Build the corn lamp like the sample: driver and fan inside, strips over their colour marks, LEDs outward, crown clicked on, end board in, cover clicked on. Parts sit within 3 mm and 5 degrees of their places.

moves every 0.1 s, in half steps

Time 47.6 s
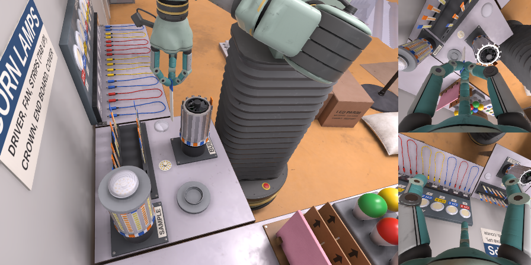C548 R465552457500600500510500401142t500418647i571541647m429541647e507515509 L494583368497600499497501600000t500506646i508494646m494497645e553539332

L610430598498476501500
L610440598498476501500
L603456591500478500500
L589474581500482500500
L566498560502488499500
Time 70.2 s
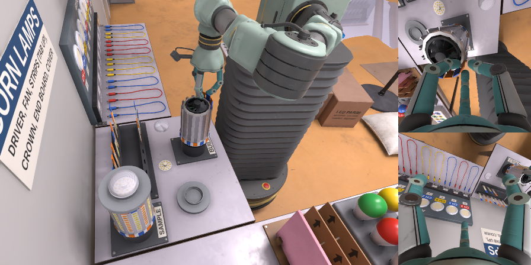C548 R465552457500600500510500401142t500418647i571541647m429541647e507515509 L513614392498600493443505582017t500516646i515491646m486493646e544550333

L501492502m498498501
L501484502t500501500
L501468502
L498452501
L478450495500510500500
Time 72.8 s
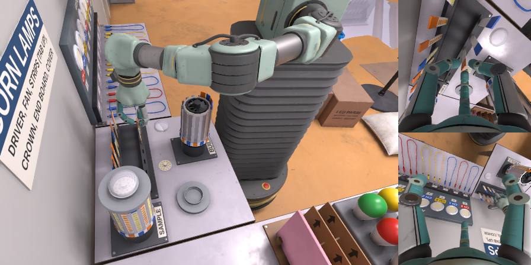C548 R465552457500600500510500401142t500418647i571541647m429541647e507515509 L463635379500600500523500597017t500516646i515491647m486492647e524561347

Lt500496500i496503500m504502500
Lt500496500i496503500m504502500
Lt500496500i496503500m504502500
Lt500496500i496502500m504502500
L501490502t500496500i495503500m504503500
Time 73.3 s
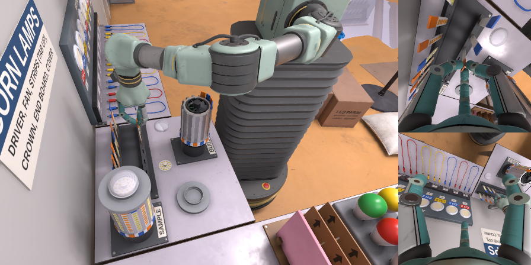C548 R465552457500600500510500401142t500418647i571541647m429541647e507515509 L463635379500600500523500597006t500510647i510494647m491495647e524561347

L501478502i499500500m503502500
L501456502t500496497i492505495m507504495
L504432502500502500500t500491494i485509489m513506491
L509400504500512500500t500487492i480512485m518509487
L518374503498524501500i481511487m516507490
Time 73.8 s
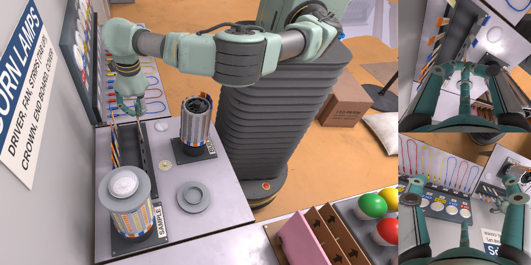C548 R465552457500600500510500401142t500418647i571541647m429541647e507515509 L463624379500600500526500597000t500508645i508495646m494498645e525556347

L532358501499536503500i482511487m516506490
L548354498499544503500
L569360497499548503500i482512487
L587368495499550503500
L603380494499550503500
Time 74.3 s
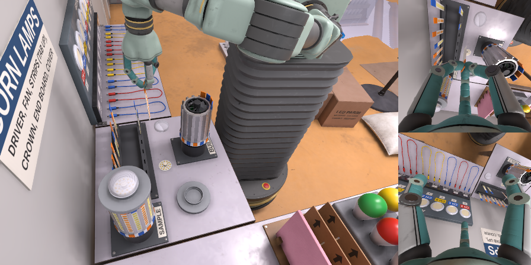C548 R465552457500600500510500401142t500418647i571541647m429541647e507515509 L474596378497600500555501584000t500507645i508495646m494498645e536540343

L616392493501548502500
L626404493501548502500m516505491
L635414493501548502500
L638426493501548502500
L638438493501548502500
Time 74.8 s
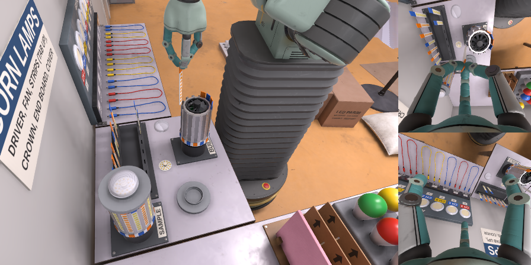C548 R465552457500600500510500401142t500418647i571541647m429541647e507515509 L500578376495600502580503561000t500507645i508495646m494498645e556532334

L626456493500542500500i482513487m516504491
L610474494500536500500
L579498497500524500500
L552516500502516499500
L525520503
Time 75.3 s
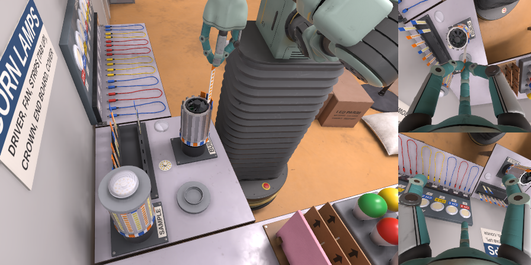C548 R465552457500600500510500401142t500418647i571541647m429541647e507515509 L518576375495600504590503543000t500507645i508495646m494498645e571536327

L511514502
L504506502i482514486m516503490
hold
L502500503
hold
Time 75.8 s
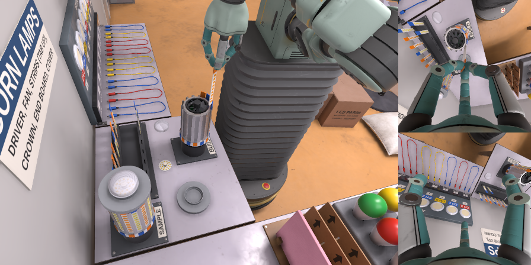C548 R465552457500600500510500401142t500418647i571541647m429541647e507515509 L519577375496600504591502542000t500507645i508496646m494498645e571537326

hold
Lm516502491
hold
hold
L503498501498500501500i482510487m516508489
L502502499497500499500
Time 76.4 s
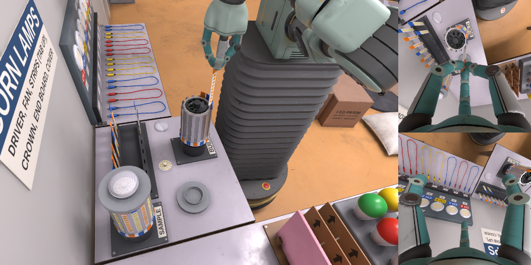C548 R465552457500600500510500401142t500418647i571541647m429541647e507515509 L519577375495600504591502542000t500507645i508496646m494498645e571537326

L502510499
L503520501m516508489
L502530503e500510496
L502538503i482511488
L502546503
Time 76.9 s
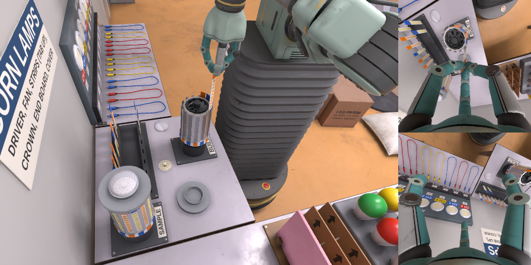C548 R465552457500600500510500401142t500418647i571541647m429541647e507515509 L519582374496600503591502542000t500507645i508495646m494498645e571539326

L504556502
L504572502
L502586503
L502594503
L501596502
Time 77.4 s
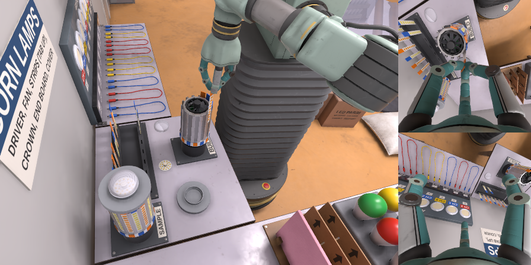C548 R465552457500600500510500401142t500418647i571541647m429541647e507515509 L519597374496600503591502542000t500507645i508495646m494498645e571546323

L503586501
L504574502
L504552502
L502536503
L502520503
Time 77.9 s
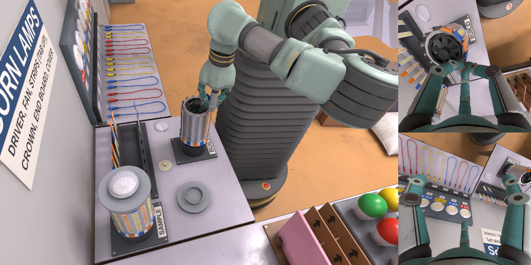C548 R465552457500600500510500401142t500418647i571541647m429541647e507515509 L519612374496600503591502542000t500507645i508495646m494498645e570553322

hold
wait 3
L501498502t500494497i491506494m508504495
Lt500501500i499500500m501500500
L503500501t500502500i501499500m499499500
Lt500503500i502499500m498499500
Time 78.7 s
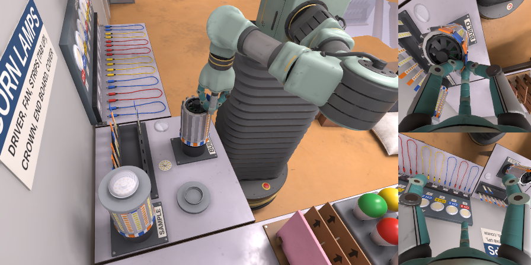C548 R465552457500600500510500401142t500418647i571541647m429541647e507515509 L519614374496600503591502542003t500510645i510494647m493497645e570553322

Lt500503500i503499500m497498500
Lt500505500i505497499m493495500
Lt500506501i505497500m493495501
Lt500505501
Lm497497501
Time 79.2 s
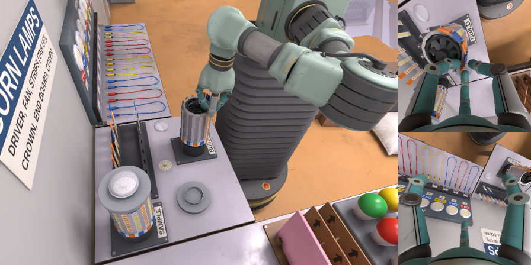C548 R465552457500600500510500401142t500418647i571541647m429541647e507515509 L519614374496600503591502542018t500516646i515491646m486493646e570554322

L501492502
L501484502t500501500
L499470503
L498454504
L482450509500492500500e481468512
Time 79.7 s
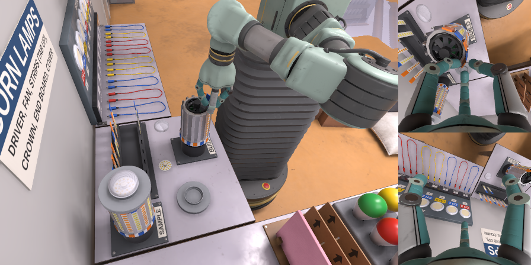C548 R465552457500600500510500401142t500418647i571541647m429541647e507515509 L518610374496600503591502542019t500518646i515491646m485491646e570552322

L456458516500482500500e456458523
L421480524499468498500
L388506533498454497500
L370530538498444497500
L362546540498440497500
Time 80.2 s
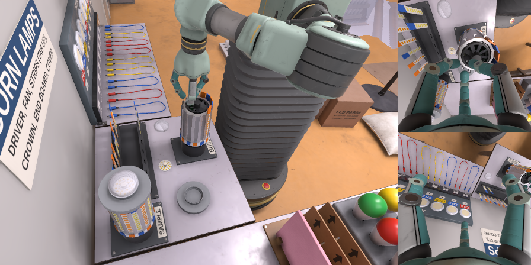C548 R465552457500600500510500401142t500418647i571541647m429541647e507515509 L500609379497600501576501565019t500518646i515491646m485491646e555545329

L362554540499438498500
L364558539499438498500
L368562539500438500500
L372566536500438500500
L386570532500444500500
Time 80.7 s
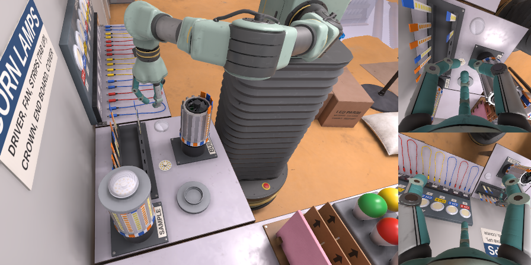C548 R465552457500600500510500401142t500418647i571541647m429541647e507515509 L472621386500600500542500591019t500518646i515491646m485491646e531549343

L404570528499452498500
L435566520500466500500
L465556513500480500500
L487542506
L498526501
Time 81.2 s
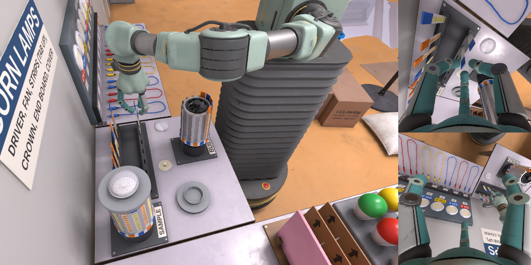C548 R465552457500600500510500401142t500418647i571541647m429541647e507515509 L461634390501600500524500597019t500518646i515491646m485491646e519558353

L501512502
hold
hold
hold
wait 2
L503498501t500496500i496502500m503502500
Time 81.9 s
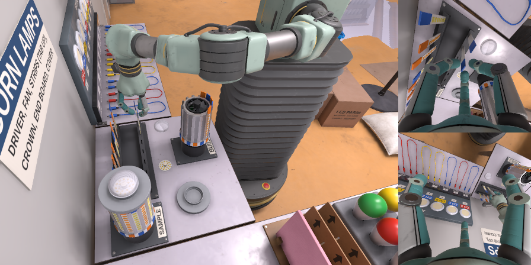C548 R465552457500600500510500401142t500418647i571541647m429541647e507515509 L461635390500600500524500597019t500518646i515491646m485491646e519559353

L503500501
Lt500496500i496503500m503502500
Lt500496500i496503500m504502500
Lt500496500i496503500
Lt500496500i496502500m504502500
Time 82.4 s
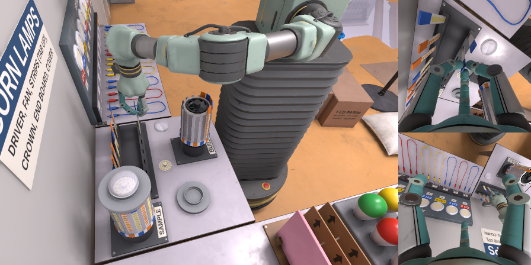C548 R465552457500600500510500401142t500418647i571541647m429541647e507515509 L461635389500600500524500597007t500511646i510495647m490494646e519559353

L502488503t500496500i495503500m504502500
L502478503t500501500i499500499m504502500
L502458503t500496497i492505495m506503496
L504436502500496500500t500490494i485509490m512506492
L514406503499480503500t500485492i480512486m516509488
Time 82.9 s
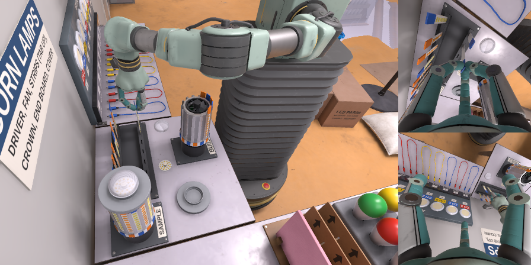C548 R465552457500600500510500401142t500418647i571541647m429541647e507515509 L461629389500600500523500597001t500509645i508495646m493498645e520557353

L528382503499460503500m514506491
L551368506499438503500
L571366507498424501500i482513487
L589372510498416501500t500489494i483513487m515507490
L601380510497414502500
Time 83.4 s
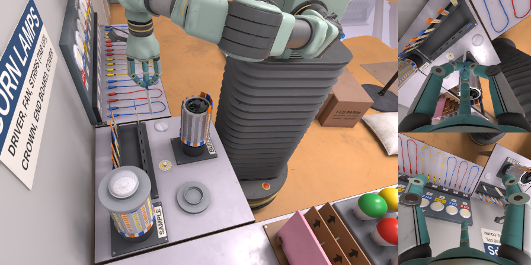C548 R465552457500600500510500401142t500418647i571541647m429541647e507515509 L472604390498600499478500597000t500508645i507495646m494498644e528543348

L609388511497412502500
L613394511497412502500
L616400512497412499500
L616406512497416499500
L606418511497424499500
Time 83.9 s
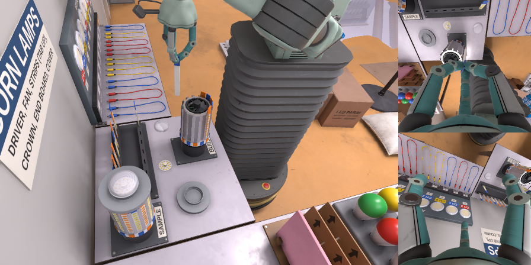C548 R465552457500600500510500401142t500418647i571541647m429541647e507515509 L495583392498600496426501567000t500508645i507495646m494498644e541533342

L595434511497436499500e542464492
L574456508497454499500
L554478506499470498500
L532494506
L517502504
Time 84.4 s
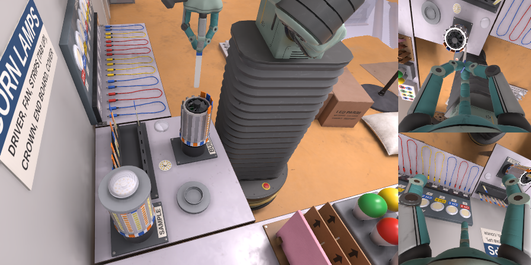C548 R465552457500600500510500401142t500418647i571541647m429541647e507515509 L508577393499600495411502545000t500508645i507495646m494498644e548528340

L507502503
L504502502
L502500503
hold
hold
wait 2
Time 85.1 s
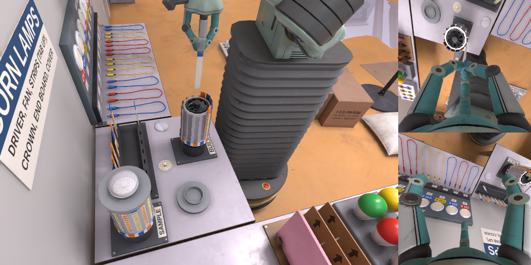C548 R465552457500600500510500401142t500418647i571541647m429541647e507515509 L508577393500600495411502545000t500508645i507495646m494498644e548529340

L502500503497502499500
L502504503496506500500
L502512503
L502522503
L501530502
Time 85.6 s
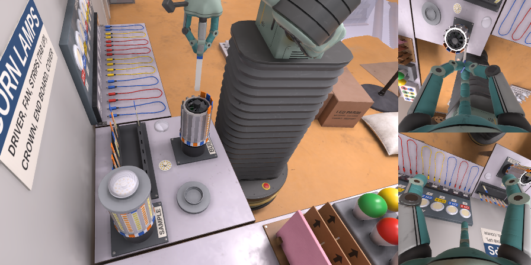C548 R465552457500600500510500401142t500418647i571541647m429541647e507515509 L508580393500600493412503547000t500508645i507495646m494498644e548529340

L501538502498500501500
L501546502
L502558503t500489494i482514486
L502572503
L502586503
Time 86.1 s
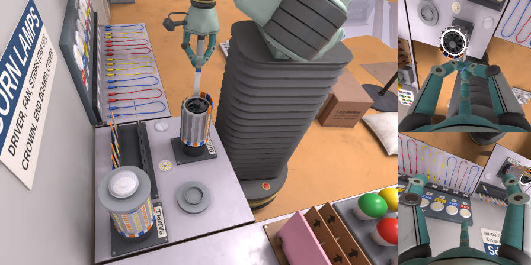C548 R465552457500600500510500401142t500418647i571541647m429541647e507515509 L508592393499600492412503547000t500508645i508495646m494498644e545535338

L504594502
L504596502
L504586502
L502572503
L502552503
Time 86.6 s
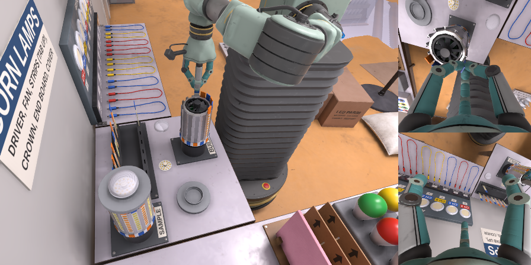C548 R465552457500600500510500401142t500418647i571541647m429541647e507515509 L508610393500600492412503547000t500508645i508495646m494498644e541545336

L502536503
L502520503
hold
L501502502
hold
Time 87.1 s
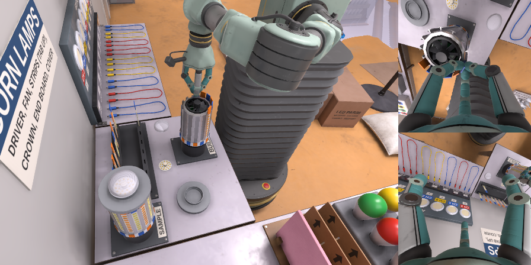C548 R465552457500600500510500401142t500418647i571541647m429541647e507515509 L508614393499600492412503547000t500508645i508495646m494498644e541548336

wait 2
L502498503t500492496i486510490m511505493
Lt500497499i495504497m504502498
Lt500501500i501500500m499500500
Lt500502500i502499500m498499500
Lt500503500i502499500m497498500
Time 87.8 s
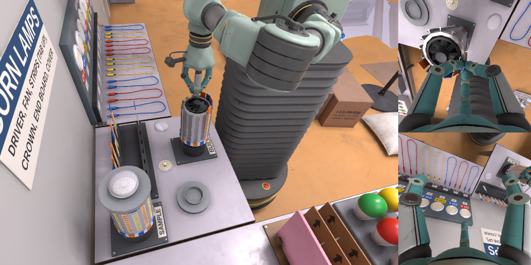C548 R465552457500600500510500401142t500418647i571541647m429541647e507515509 L508614393499600492412503547003t500510646i510494647m492498645e540548336

Lt500504500i503498500m497498500
Lt500506500i506497499m494496501
Li505497500m495495502
Lt500504501m495496502
L504494502m497497501
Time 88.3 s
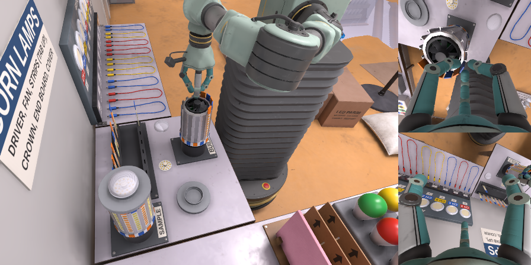C548 R465552457500600500510500401142t500418647i571541647m429541647e507515509 L508614393499600492412503547017t500516646i515491646m486493646e540548336

L504488502
L501476502t500501500
L497464502
L482464505500496500500
L452480509502484499500
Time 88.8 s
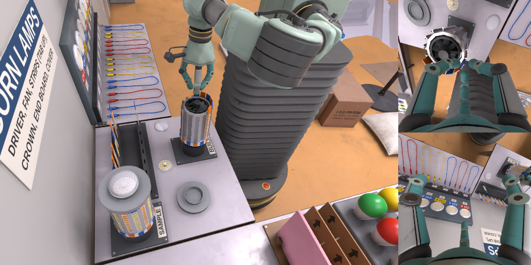C548 R465552457500600500510500401142t500418647i571541647m429541647e507515509 L507610393499600492412503547020t500518647i515491647m484492646e541546336

L418504512503470501500
L385528516504454500500
L367542518506444501500
L358552519506436501500
L358556519505434504500
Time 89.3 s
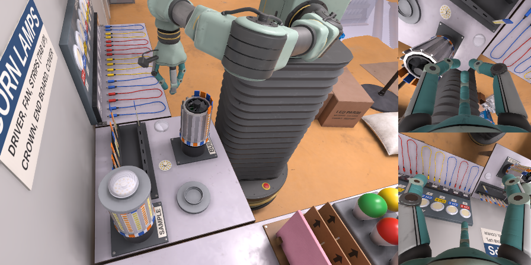C548 R464552457500600500510500401142t500418647i571541647m429541647e507515509 L485615396502600496402503519020t500518647i515491647m484491646e529550345

L360560518505434504500
L371562518506438506500
L391564515503446505500
L418564512503458505500
L450560508500474504500
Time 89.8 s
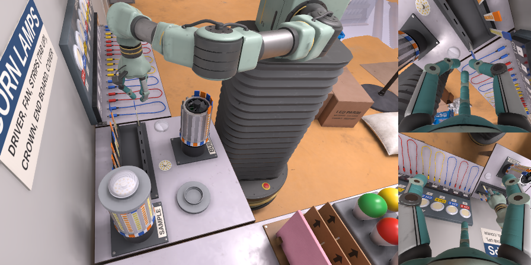C548 R465552457500600500510500401142t500418647i571541647m429541647e507515509 L460628399501600500403501478020t500518647i515491647m484491646e516561358

L477548505
L495532503
L501516502501498502500
hold
hold
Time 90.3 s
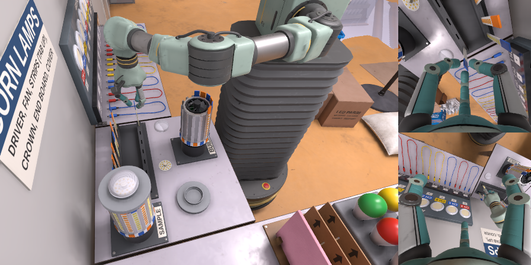C548 R465552457500600500510500401142t500418647i571541647m429541647e507515509 L457635399500600500404500472020t500518647i515491647m484491646e514566359

hold
L501500502t500498500i498501500m502501500
Lt500495500i496503500m504502500
hold
Lt500495500i496503500m504502500
Lt500495500i495503500m504502500
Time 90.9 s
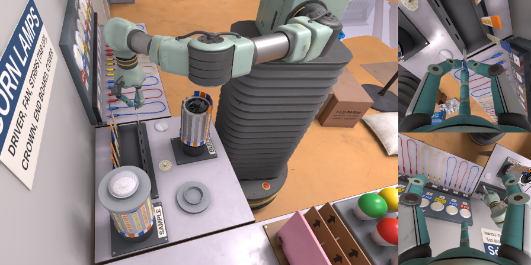C548 R465552457500600500510500401142t500418647i571541647m429541647e507515509 L456635399500600500404500472011t500513647i512494647m488493646e514566359

L504496502t500495500i495502500m504502500
L504488502t500495500i495503500m504502500
L504476502t500499499i498501499m501501499
L503454501t500494496i492506494m507505495
L503428501498504501500t500488492i486510489m514509490
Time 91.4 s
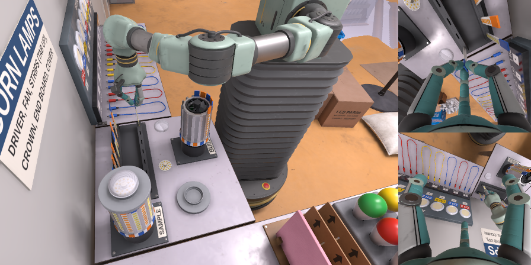C548 R465552457500600500510500401142t500418647i571541647m429541647e507515509 L457633399500600500404500472003t500510647i507495647m492495646e514564359

L512394497498520501500t500484491i483511487m517511488
L523370492498538501500i485511490m515510490
L546356483501556502500m513510491
L566358473501566502500i486511490m515510490
L587368461501570502500
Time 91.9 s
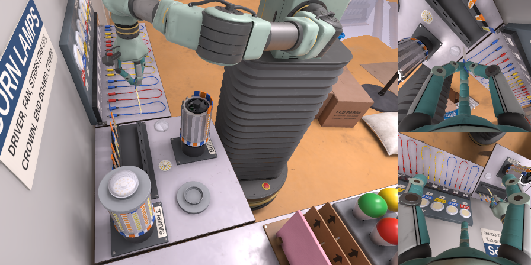C548 R465552457500600500510500401142t500418647i571541647m429541647e507515509 L462609397499600500400499497000t500509646i505496645m494496645e520549355

L599380454498572501500
L610392449498572501500
L617402445501572502500
L624410442501572502500
L628418440501572502500
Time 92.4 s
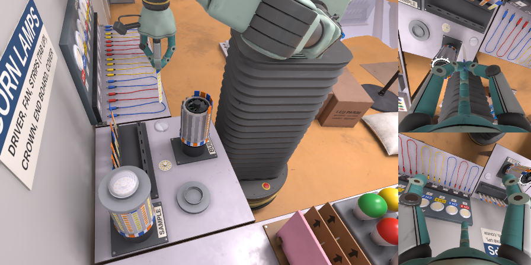C548 R465552457500600500510500401142t500418647i571541647m429541647e507515509 L483587386497600502411497546000t500509646i506496645m494496645e540536341

L630426439500572500500
L628434440500570500500i487511489
L619450446502564499500
L605466452502554499500
L577490465502540499500
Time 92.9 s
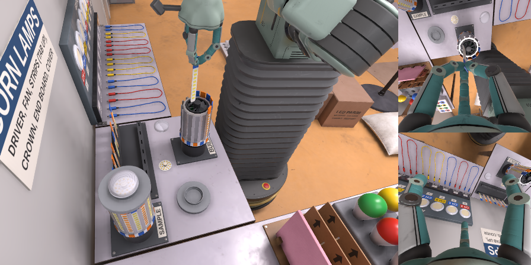C548 R465552457500600500510500401142t500418647i571541647m429541647e507515509 L508575374497600504442495581000t500509646i506496645m495496645e563535330

L550508478500524500500i487512490
L527516490499512498500
L512514497
L506506501499502498500
L502502503
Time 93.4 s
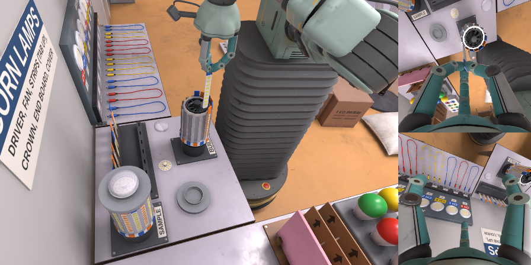C548 R465552457500600500510500401142t500418647i571541647m429541647e507515509 L515577371498600504451496587000t500509646i506496645m495496645e568538327

hold
hold
Lt499485491i488512490
hold
hold
L501500502500498500500
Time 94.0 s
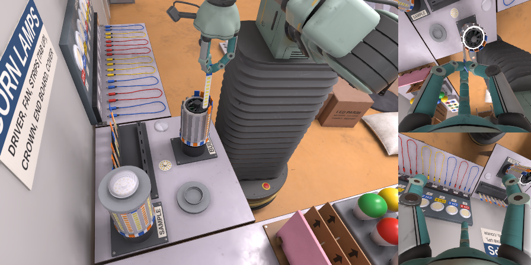C548 R465552457500600500510500401142t500418647i571541647m429541647e507515509 L515577371498600504451496587000t500509646i506496645m495496645e568538327

L501504502500496500500
L501512502
L504520502
L504528502t499485491i489513491
L504536502e501514494
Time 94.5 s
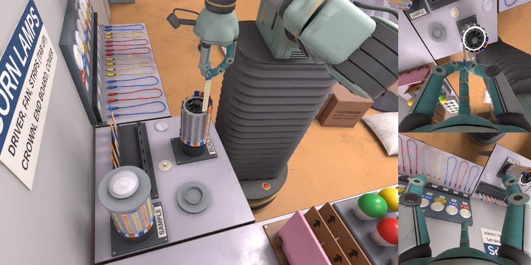C548 R465552457500600500510500401142t500418647i571541647m429541647e507515509 L515581371498600504450496586000t500509646i506497645m495496645e568540326

L502546503
L502558503
L502572503
L501586502
L501594502
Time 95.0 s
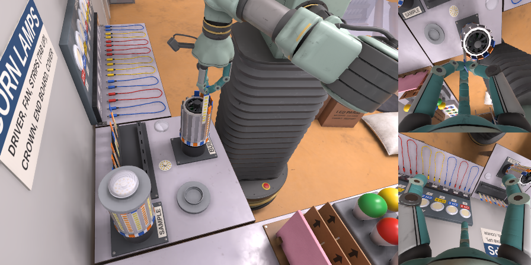C548 R465552457500600500510500401142t500418647i571541647m429541647e507515509 L514595371498600504450496586000t500509646i506497645m495496645e569546324

L502596503
L504586502
L504572502
L502552503
L502536503
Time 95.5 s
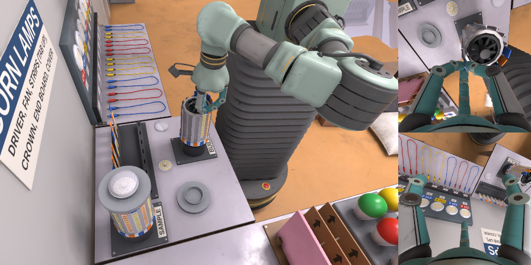C548 R465552457500600500510500401142t500418647i571541647m429541647e507515509 L515612371499600504450496586000t500509646i506497645m495496645e569554322

L502520503t499484491i490512492
hold
L501502502
hold
hold
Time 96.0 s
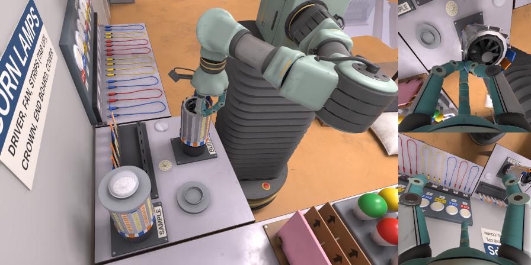C548 R465552457500600500510500401142t500418647i571541647m429541647e507515509 L514614371498600504450495586000t500509646i507497646m495496645e568555322

Lt499484491m513511489
Lt499488493i492508494m510508492
L502498503t500496498i497503498m504503498
Lt500501500i501500500m499500500
Lt500502500i502499500m498499500
L502498503t500503500i503499500m497498500
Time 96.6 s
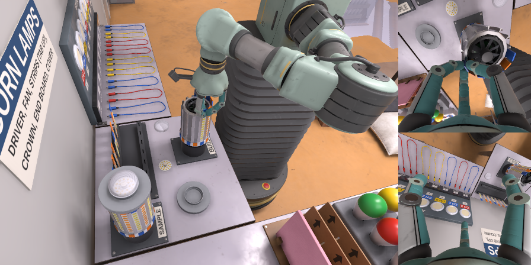C548 R465552457500600500510500401142t500418647i571541647m429541647e507515509 L514614371498600504450495586004t500512647i508495646m493495645e568555322

Lt500504500i504498500m497498500
Lt500506500i507496500m493496501
Li507496500m493497501
Li505497501
Li502499501
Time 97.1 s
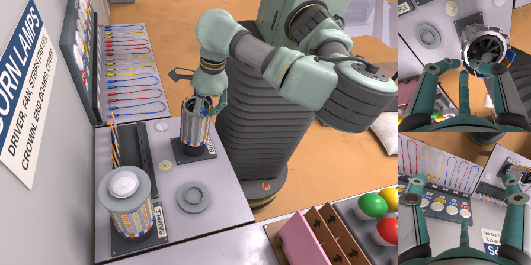C548 R465552457500600500510500401142t500418647i571541647m429541647e507515509 L514614371498600504450495586019t500518646i516491646m486491646e568555322

L503492501m498500501
L503484501
L500472500
L494462499
L472464489500506500500
